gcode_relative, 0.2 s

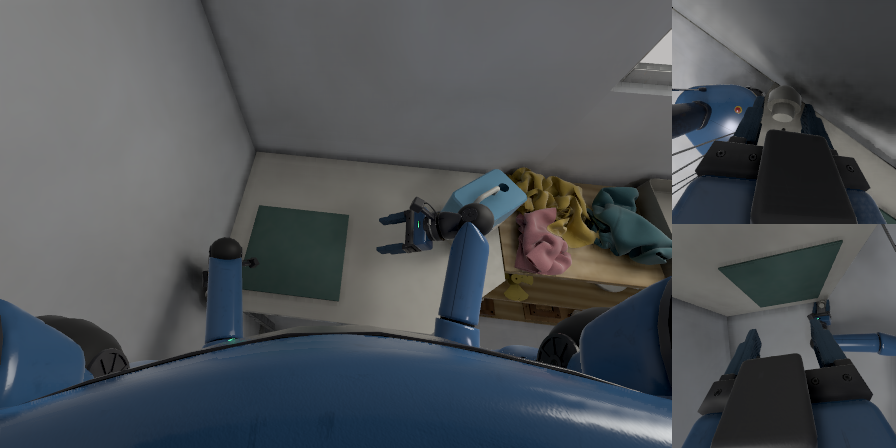R 414 -133 202, 14 77 -62, -99 16 -3, 72. L 315 348 26, -21 38 -90, 95 30 -10, 54. Camera 93 -1 904, 45 -1 -89, -2 -100 0

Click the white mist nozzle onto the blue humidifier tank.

T2 G91 G1 X0.0 Y0.0 Z0.5 A0.5 B0.0 C0.0 S37.0
